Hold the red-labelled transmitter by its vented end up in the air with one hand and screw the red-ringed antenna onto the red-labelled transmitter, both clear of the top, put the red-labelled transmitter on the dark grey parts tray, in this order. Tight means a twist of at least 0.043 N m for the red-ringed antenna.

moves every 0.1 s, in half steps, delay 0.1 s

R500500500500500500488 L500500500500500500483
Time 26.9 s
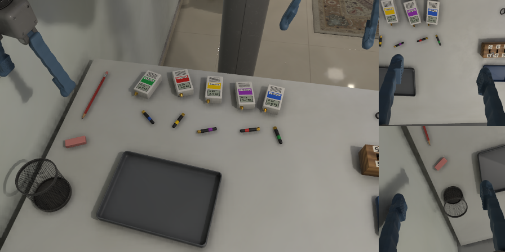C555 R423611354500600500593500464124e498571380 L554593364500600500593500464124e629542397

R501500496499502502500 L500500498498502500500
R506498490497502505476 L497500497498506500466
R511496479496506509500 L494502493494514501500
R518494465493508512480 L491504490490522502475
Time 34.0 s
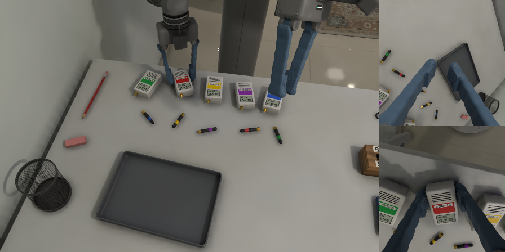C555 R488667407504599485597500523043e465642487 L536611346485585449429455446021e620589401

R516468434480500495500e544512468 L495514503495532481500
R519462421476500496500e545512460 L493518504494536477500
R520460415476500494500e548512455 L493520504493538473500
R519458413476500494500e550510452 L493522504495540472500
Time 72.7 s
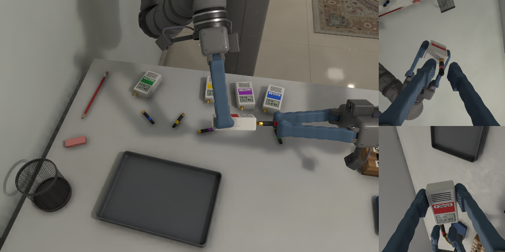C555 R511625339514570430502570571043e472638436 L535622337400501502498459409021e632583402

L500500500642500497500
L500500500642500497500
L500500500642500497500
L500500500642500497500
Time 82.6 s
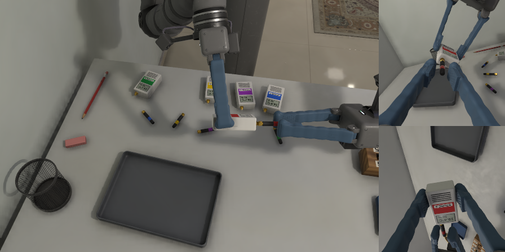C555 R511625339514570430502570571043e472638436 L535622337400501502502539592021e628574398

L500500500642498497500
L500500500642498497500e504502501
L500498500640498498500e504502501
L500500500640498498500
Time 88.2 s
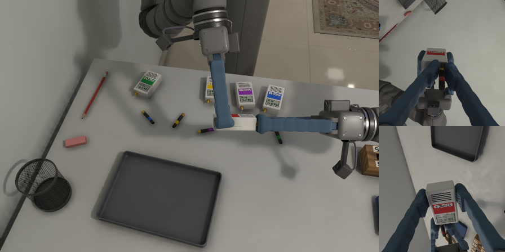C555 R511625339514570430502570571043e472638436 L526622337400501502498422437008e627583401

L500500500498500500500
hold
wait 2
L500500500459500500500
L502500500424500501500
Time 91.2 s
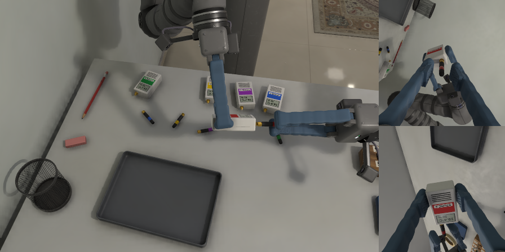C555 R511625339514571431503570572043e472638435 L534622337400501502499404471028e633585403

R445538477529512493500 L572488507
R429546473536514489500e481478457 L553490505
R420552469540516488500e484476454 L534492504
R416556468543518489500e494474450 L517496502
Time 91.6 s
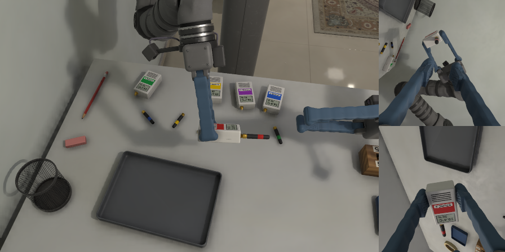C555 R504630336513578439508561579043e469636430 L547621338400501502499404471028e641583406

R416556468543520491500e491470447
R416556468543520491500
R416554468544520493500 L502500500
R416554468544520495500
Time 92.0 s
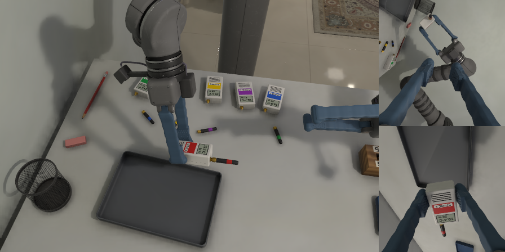C555 R489640330513591460521536591043e467631422 L550620338400501502499404471028e642583407

R418554469542522496500
R420556471538520497500
R430556474532518498500
R443554479527514499500
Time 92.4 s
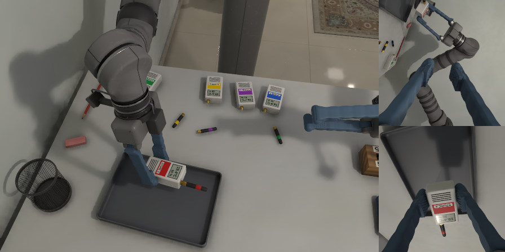C555 R477648326513597480531515594043e462622411 L550620338400501502499404471028e642583407

R461546485518510499500
R480536493
R491524496e519502495
hold
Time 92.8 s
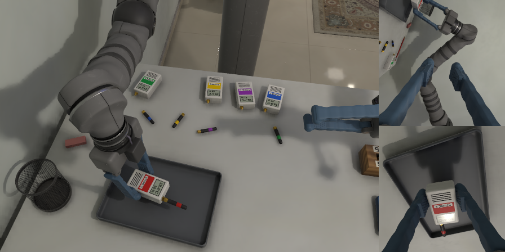C555 R468657322514599495539500592043e463617406 L550620338400501502499404471028e642583407

R500506500
R500502500500500502500
hold
hold
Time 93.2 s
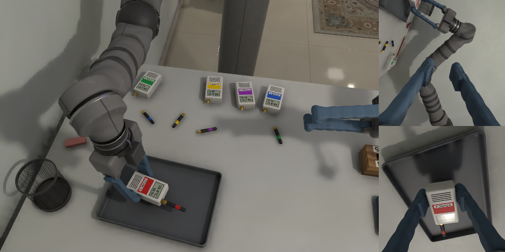C555 R467659322513599495539500592043e465618406 L550620338400501502499404471028e642583407

R500510500
R500522500500500498500
R502534500
R502538500498502499500
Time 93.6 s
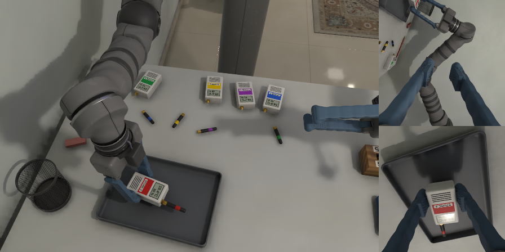C555 R467660322513599495539500592043e465618406 L550620338400501502499404471028e642583407

R502532500e531512507
R500520500e530508503
R500510500
hold
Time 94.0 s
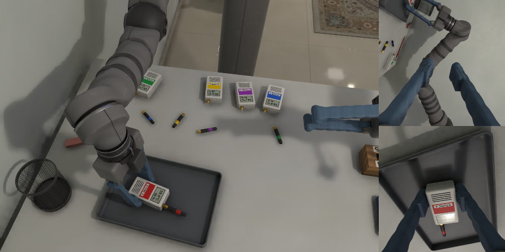C555 R468666322514599494540500592043e469620407 L550620338400501502499404471028e642583407

hold
hold
R500502500500500500512
hold
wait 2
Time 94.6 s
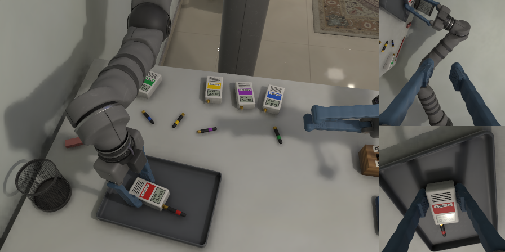C555 R467666322514599494540500592043e471620407 L550620338400501502499404471028e642583407

hold
hold
R502498500
R502492500
R500482500
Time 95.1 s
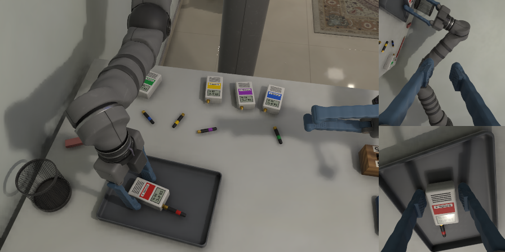C555 R467666322514599494540500592055e471620407 L550620338400501502499404471028e642583407

R500464498
R498446500
R496424501
R492410502
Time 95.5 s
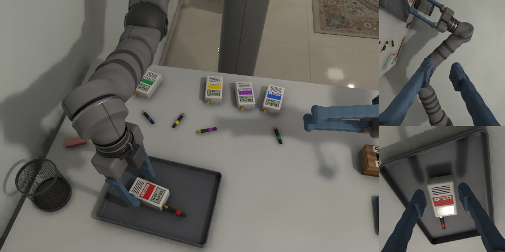C555 R468662322514599493540501592055e469619406 L550620338400501502499404471028e642583407

R491404504
R491410504e436462483
R491428504
R493450504
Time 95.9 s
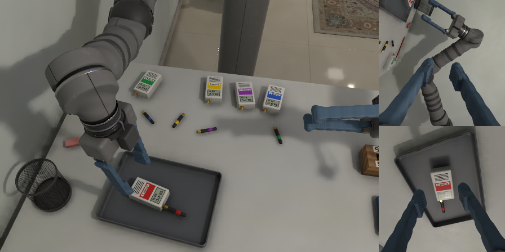C555 R466647323513599493540501592055e461615404 L550620338400501502499404471028e642583407

R497470503
R498486500
hold
hold
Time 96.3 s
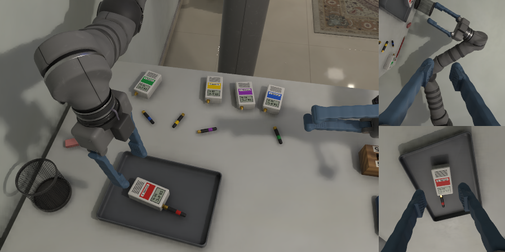C555 R466640323514599493540501592055e456612403 L550620338400501502499404471028e642583407

hold
hold
hold
hold
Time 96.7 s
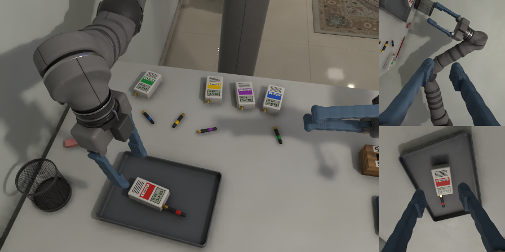C555 R465640323514599494540500592055e456612403 L550620338400501502499404471028e642583407

hold
hold
hold
hold
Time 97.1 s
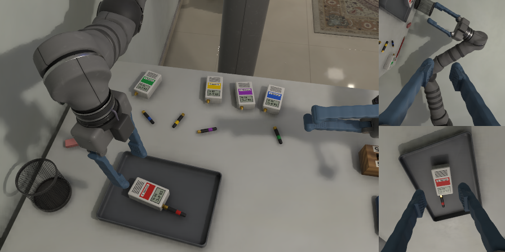C555 R465640323514599494540500592055e456612403 L550620338400501502499404471028e642583407

done
